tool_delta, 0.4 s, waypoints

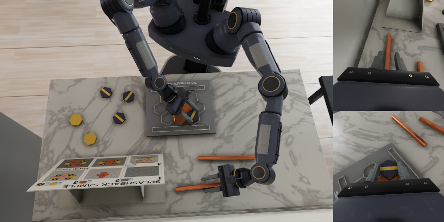R 120 1036 402, 69 63 -35, -45 0 -89, 49. L 161 1037 110, -78 62 -9, -12 0 99, 33. Base. Camera 1091, 1 93 37, 100 -1 0

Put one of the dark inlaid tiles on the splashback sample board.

R493501507500500500490 L500500500500500500500 B500500500
